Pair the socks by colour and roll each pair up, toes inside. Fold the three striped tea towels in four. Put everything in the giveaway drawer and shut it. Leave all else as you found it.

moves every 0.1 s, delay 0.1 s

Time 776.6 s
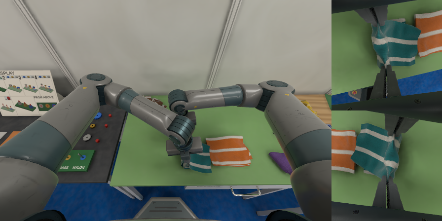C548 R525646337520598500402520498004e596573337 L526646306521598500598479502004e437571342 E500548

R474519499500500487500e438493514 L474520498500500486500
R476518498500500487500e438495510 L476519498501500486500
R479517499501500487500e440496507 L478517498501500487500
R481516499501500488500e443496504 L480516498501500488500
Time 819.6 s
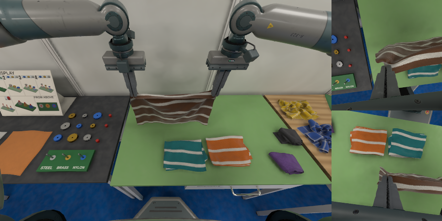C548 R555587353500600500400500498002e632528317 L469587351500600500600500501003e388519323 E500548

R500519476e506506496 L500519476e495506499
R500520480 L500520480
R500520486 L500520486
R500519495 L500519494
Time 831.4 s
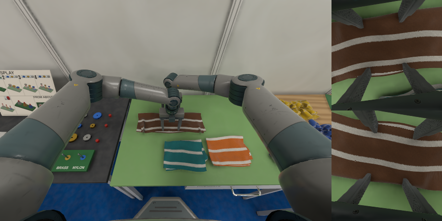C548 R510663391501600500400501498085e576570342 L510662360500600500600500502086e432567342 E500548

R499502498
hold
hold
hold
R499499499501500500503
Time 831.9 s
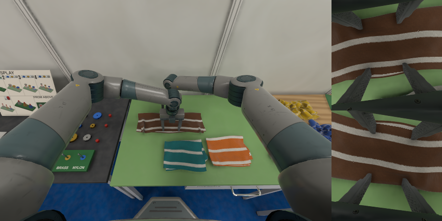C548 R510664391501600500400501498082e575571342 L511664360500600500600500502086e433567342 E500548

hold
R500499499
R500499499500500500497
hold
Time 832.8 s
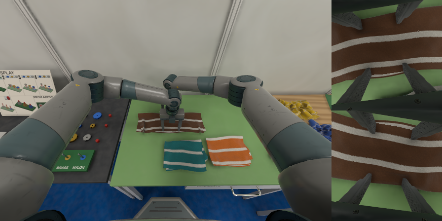C548 R510664391500600500400501498082e575571342 L511664360500600500600500502086e433567342 E500548

R500504499 L500505499500500500497
R500505498 L500505499500500500509
hold
L499505499
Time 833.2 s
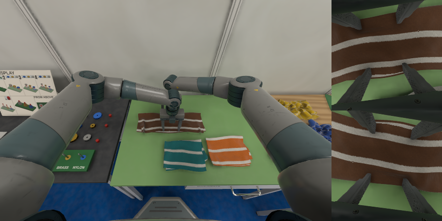C548 R510665392500600501400500498085e575572343 L511665361500600500600500502084e433568343 E500548

R500504499
R500504499500500500490 L499504499500500500490
R500504499500500500490 L499504499500500500490
hold
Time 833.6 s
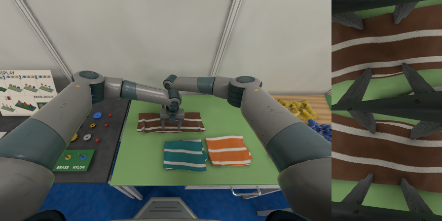C548 R510665392500600501400500498075e575572343 L511664361500600500600500502075e433568343 E500548

L499504499500500500503
R501504498500500500492 L499504499500500500494
hold
R501503499
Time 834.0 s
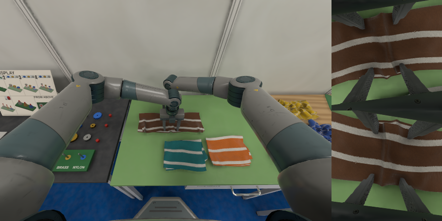C548 R510665392500600501400500498068e575572343 L511664361500600500600500503069e433568343 E500548

hold
R501504499500500500493 L499504499500500500490
L499503499500500500490
hold
L500504499
R500503498500500500491 L500504499500501500494
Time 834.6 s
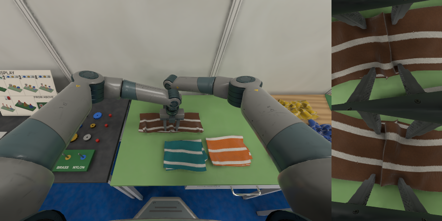C548 R510665392500600501400500498061e575572343 L511664361500600500600500503060e433568343 E500548

hold
R500504498
L499504498500500500500
R501504498500500500493 L499504498500500500490
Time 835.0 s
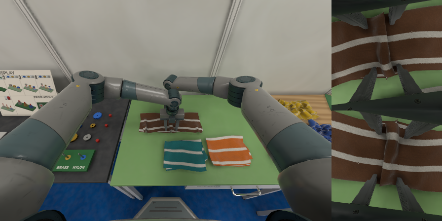C548 R510665392500600501400500498052e575572342 L511664361500600500600500502054e433568343 E500548

L499504498500500500490
hold
hold
R501504499500500500492 L499504499500500500494
hold
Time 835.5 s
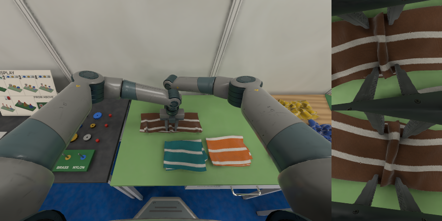C548 R510665392500600501400500498038e575572342 L511664361500600500600500502044e433568343 E500548

hold
hold
R500503499500500500492 L499504499500500500490
R500504499 L499504499500500500490
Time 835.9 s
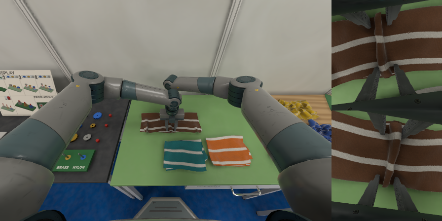C548 R510665392500600501400500498031e575572343 L511664361500600500600500502030e433568343 E500548

hold
hold
R500504498500500500492 L500504498500500500493
hold
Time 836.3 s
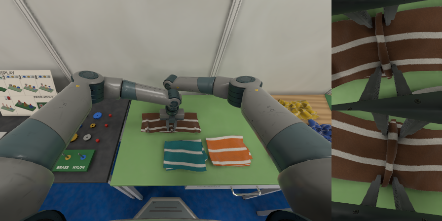C548 R510665392500600501400500498023e575572343 L511664361500600500600500502026e433568343 E500548

hold
hold
R501503498500500500492 L499504499500500500490
L499504499500500500490
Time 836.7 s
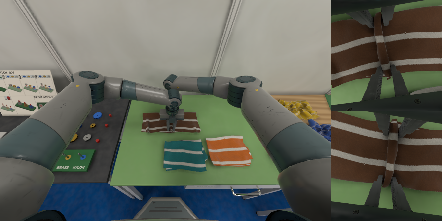C548 R510665392500600501400500498016e575572342 L511664361500600501600500502016e433568343 E500548

R501504499
hold
R500504499500500500492 L500504499500500500493
R500504499500500500492
R500504499500500500497
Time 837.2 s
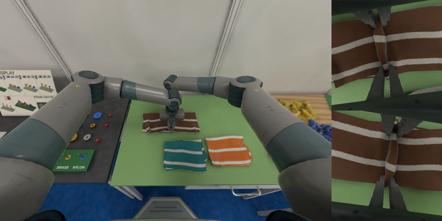C548 R510665392500600501400500498012e575572343 L511664361500600501600500502012e433568343 E500548

hold
R500504498500500500494 L500504498500500500494
hold
L500504498499500500495
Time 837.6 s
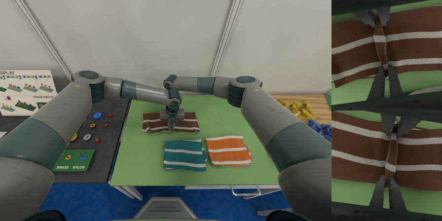C548 R510665392500600501400500498011e575572343 L511664361500600501600500502010e433568343 E500548

L500504498499500500495
L500504498499500499495
hold
hold
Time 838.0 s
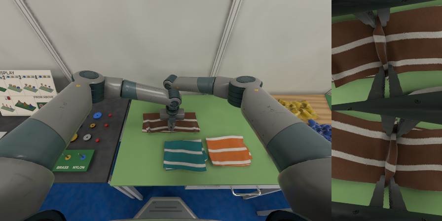C548 R510664392500600501400500498011e575572342 L511664361500600500600500503010e433568343 E500548

R500503499
L500504498500500500500
R500504499
hold
hold
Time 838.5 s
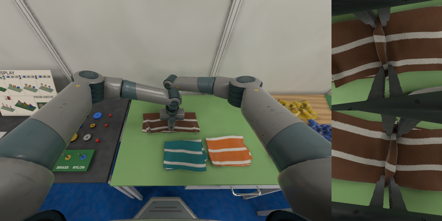C548 R510664392500600501400500498011e575572342 L511664361500600501600500503009e433568343 E500548

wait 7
R500503498 L500503498
L500502498
R500502499
hold
hold
hold
hold
hold
hold
R500501498 L499502498
R500500498 L499501498
hold
R500500499 L500501498
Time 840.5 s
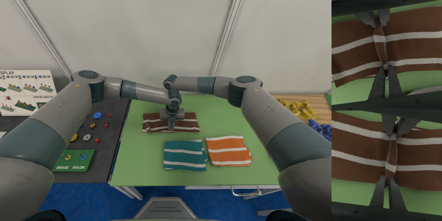C548 R510664391500600500400500498011e575572342 L511664360500600500600500503008e433567342 E500548

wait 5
R500499499 L499501498
L499500499
R501498499 L499499499500501500500
R501497499 L500499499
R501496499 L500498498
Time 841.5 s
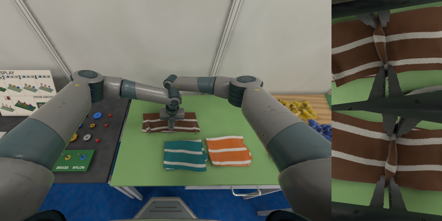C548 R510664391500600500400500498010e576572342 L511663360500600500600500502007e433567342 E500548

R500495499 L500498498
R500494499 L500497498
R500493499499500500500 L500496498
R500492500 L500494498
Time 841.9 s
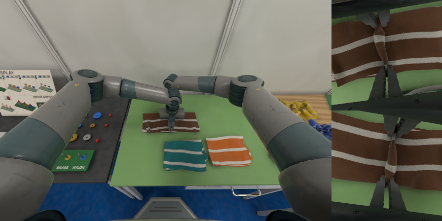C548 R510663391500600500400500498010e576571342 L510662360500600501600500502006e432566342 E500548

R500490500 L500492498
R500488500 L500489499
R500485499 L500487499499500499490
R500483499 L500484498
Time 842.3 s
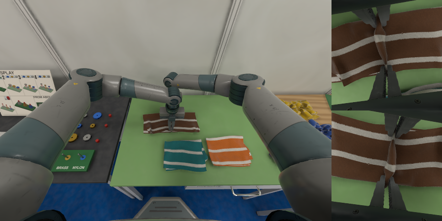C548 R510660391500600499400500498010e576569342 L511660360500600500600500502005e432565342 E500548

R500482499 L500484498
R500486499 L500487499500500500500
hold
hold
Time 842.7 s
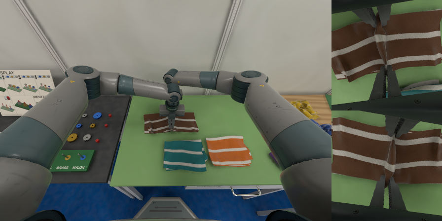C548 R510656391500600499400500498010e577567343 L511656360501600500600499502005e431563343 E500548

hold
hold
R499486499501500500500 L500486498
R499473499 L499473498e497483501
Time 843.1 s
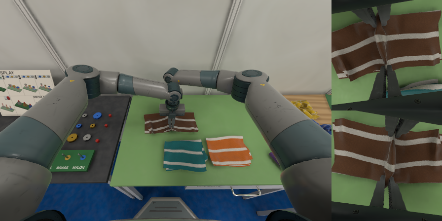C548 R510654391500600499400500498010e577566343 L511654360500600500600500502005e431562342 E500548

R499462499 L499462498e498475502
R499460497 L499459498
R498460498 L499460498
R498460498 L498460498
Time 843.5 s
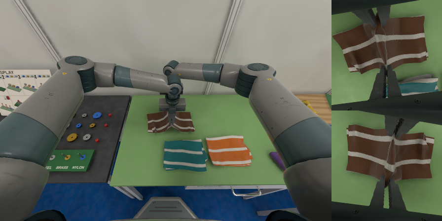C548 R510642391500600500400500498010e579559343 L510641360500600500600500502005e429553343 E500548

R497460498 L498461498
R497462497 L497462497500500501500
R494461496 L494461496
R490461494 L490461494
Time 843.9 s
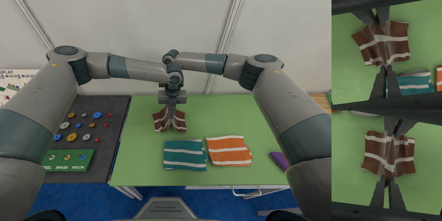C548 R509629390500600500400500498010e580552343 L510629359500600500600500502005e428546343 E500548

R483460492 L483460492
R476460489 L476460489e476476494
R470461487 L470461487e470476492
R466464485 L466465485e466478490
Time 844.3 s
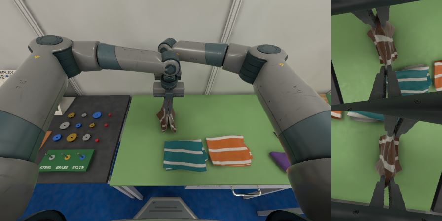C548 R502618388500600500400500498010e575545344 L503618357500600500600500502005e421538341 E500548

R465470484 L464471484e462482488
R464477484 L463477483
R465484484 L464484483
R464489483 L464489483
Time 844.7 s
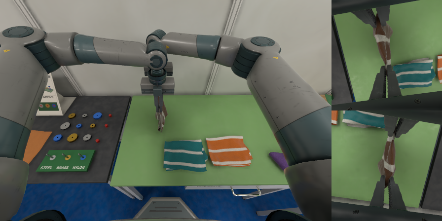C548 R491610383500600500400500498010e567541344 L492610352500600501600500502005e409533337 E500548

R464493482 L464493482
R463494482501500500500 L463494481
R462495481 L462496480
R461496480 L461496480
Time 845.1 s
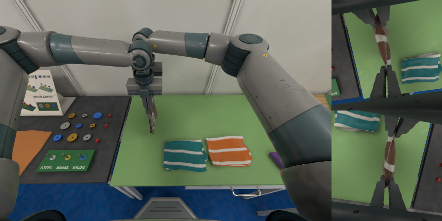C548 R479608377500600500400501498010e558539344 L480608346500600500600500502005e397532332 E500548

R460496480 L460497479
R459496479 L459497478e460499476
R458497478 L458497477
R457497477 L457497476
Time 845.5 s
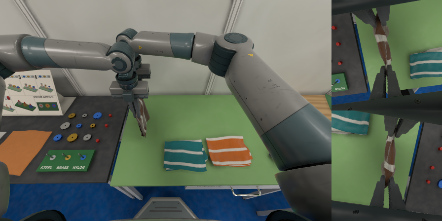C548 R466607371501600501400501498010e547539343 L467607340500600501600500502005e384532324 E500548

R456498476 L456497476
R457498476 L457498476
R468499482 L469499482
L483499489
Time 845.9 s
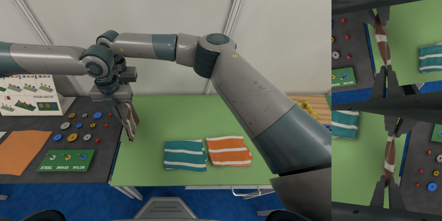C548 R454607365501600501400501498010e537538341 L455607334500600500600500502005e374533316 E500548

hold
hold
R502499499
hold
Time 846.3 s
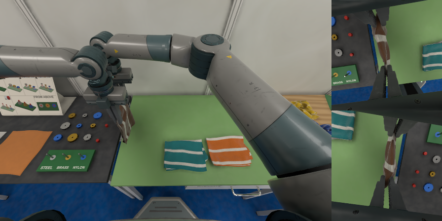C548 R451607363500600501400500498010e533539340 L452607332500600500600500502005e370533313 E500548

hold
hold
B497502500
B487507500
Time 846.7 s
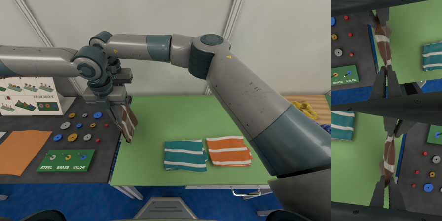C548 R451607363500600501400500498010e533538339 L452607332500600500600500502005e370533312 E500548

B473514500
B461520500
B456523500
B457522500
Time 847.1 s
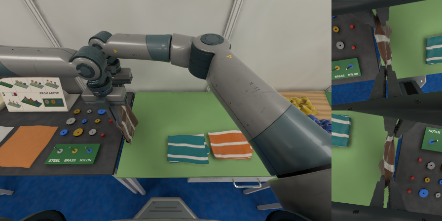C548 R451607362500600501400500498010e533538339 L452607331500600500600500502005e370533312 E500548

B466517500
B480510500
hold
hold
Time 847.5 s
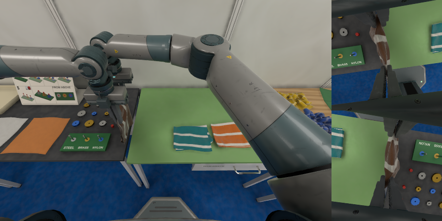C548 R452607365501600501400501498010e534539342 L453607334500600500600500502005e372534315 E500548

hold
hold
hold
hold
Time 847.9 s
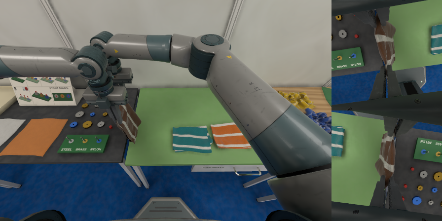C548 R451607363500600501400500498010e533538339 L452607332500600500600500502005e370533312 E500548

hold
hold
hold
hold
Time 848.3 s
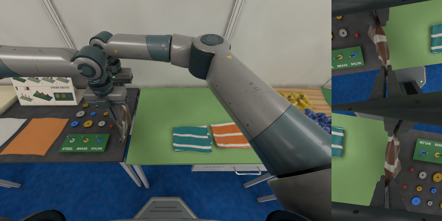C548 R451607363500600501400500498010e533539340 L452607332500600500600500502005e370533313 E500548

hold
hold
hold
hold
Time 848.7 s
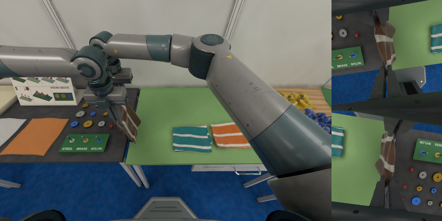C548 R451607363500600501400500498010e533539340 L452607332500600500600500502005e370533313 E500548

hold
hold
hold
hold
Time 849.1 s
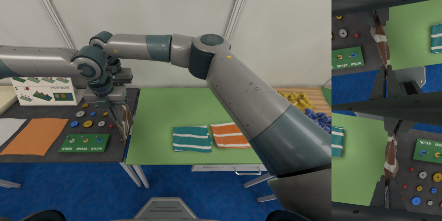C548 R451607363500600501400500498010e533539340 L452607332500600500600500502005e370533313 E500548

hold
hold
hold
hold
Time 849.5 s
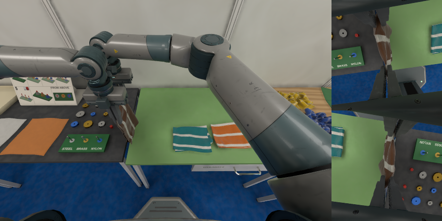C548 R451607363500600501400500498010e533539340 L452607332500600500600500502005e370533313 E500548

hold
hold
hold
hold
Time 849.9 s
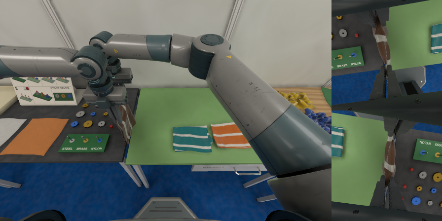C548 R451607363500600501400500498010e533539340 L452607332500600500600500502005e370533313 E500548

R498504493 L498505493
R495510488 L495510488
R494515484 L493515484
R495516484 L494516484
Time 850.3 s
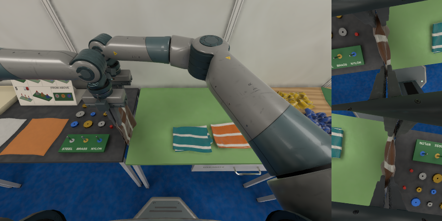C548 R450610361500600501400501498010e532540340 L450610330500600500600500502005e369535312 E500548

R497516487 L497516486
R500516490499500501500 L500516490
R504516494 L505516494
R509515496 L509515496
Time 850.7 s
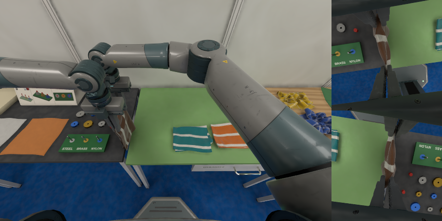C548 R449615358500600500400500498010e533543340 L450615327500600500600500502005e368539311 E500548

R515514498 L515514498
R520514499 L520514498
R524514499 L524514499
R527515499 L527515499
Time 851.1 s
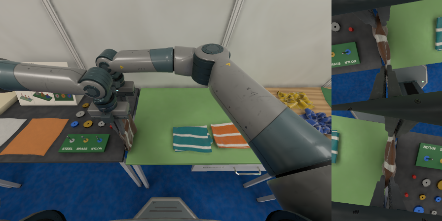C548 R454620357500600500400500498010e538546342 L455620326499600500600501502005e373541316 E500548

R527518499500500502500 L528518499500500501500
R528522499500500504500 L528522499500500503500e535511527
R529526499500500505500 L529526499500500505500e541512530
R530529499500500506500 L530529499500500506500
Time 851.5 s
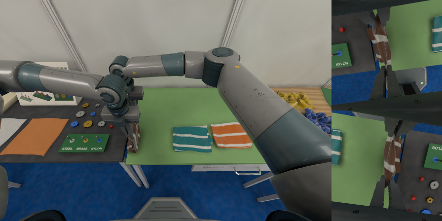C548 R463627357497600500400497498010e549550344 L463627327496600500600504502005e383545325 E500548

R531530499500500506500 L532531499500500506500
R532532499500500506500 L532532499500500506500
R531531499500500506500 L532531499501500506500
R531530499500500507500 L531530499500500506500
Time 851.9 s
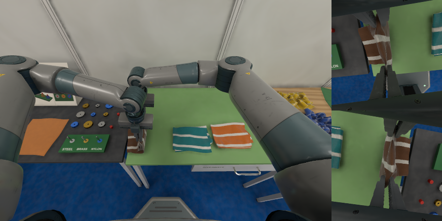C548 R471636358491600500400491498010e558555345 L472636327490600499600510502005e394550332 E500548

R530527499500500509500 L530527499500500508500
R529525499500500511500 L529525499500500510500
R529523499500500512500 L528523499501500512500
R528522499500500513500 L528523499501500513500
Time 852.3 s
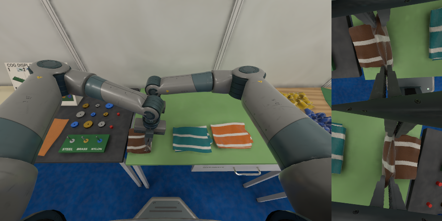C548 R480646358481598500402481498010e573563344 L481646327481598499598519502005e411556339 E500548

R527521499500500513500 L527521499501500513500e564513511
R526520499500500514500 L526520498500500513500
R524519499500500514500 L524518499500500513500
R522517500500500514500 L522517499500500513500
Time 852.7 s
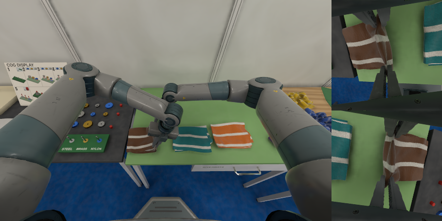C548 R489653358465594500406465498010e594573338 L490653327465594499594535502005e435561343 E500548

R519516499500500513500 L519516499500500512500
R517515500500500512500 L517515499500500511500
R515514499500500511500 L515514499500500511500
R514513500500500510500 L514513499500500510500
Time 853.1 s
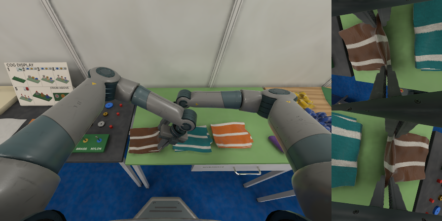C548 R495658358453588499412453498010e605581331 L496658327453588498588547502005e450566343 E500548

R512512499500500510500 L512512499500500510500
R510511499500500510500 L510511499501501510500
R507507499 L507507499
hold
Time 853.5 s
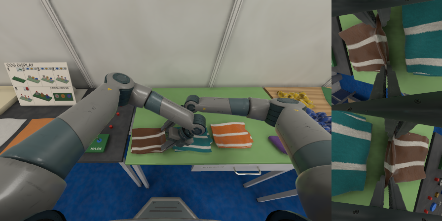C548 R499661358444583499417444498010e612586326 L499661327443582499582557501005e461570341 E500548

L500502499500500501500
hold
L498501499
hold
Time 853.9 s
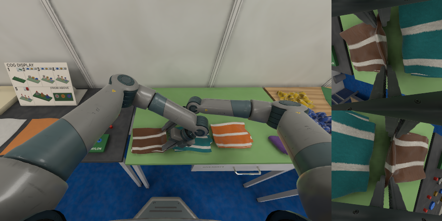C548 R499662358443582499418443498010e613586326 L500662327442582499582558501005e463570341 E500548

R499499499500500500510 L499501499500500500510
R495498500 L496499499500500499506
R492496500500500500505 L492497499500500499511
R491496500 L492494499
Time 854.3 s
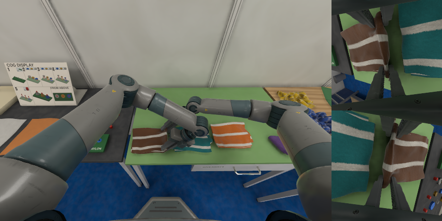C548 R498661358443582499418443498021e612586326 L499661327442582499582558501018e462570341 E500548

R492495499500500500511 L493494499500500500514
R495494499 L495495499
R497495499 L497495499
R502495499e500494502 L502495499500500499500
